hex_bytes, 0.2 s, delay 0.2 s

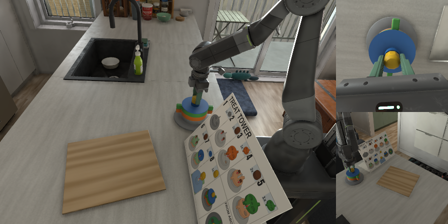R 161 578 778, 0 100 0, 18 0 -98, 36. Base. Camera 697, 3 65 76, 100 -5 0

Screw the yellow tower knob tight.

7FC7FC8027F9803801837800800800
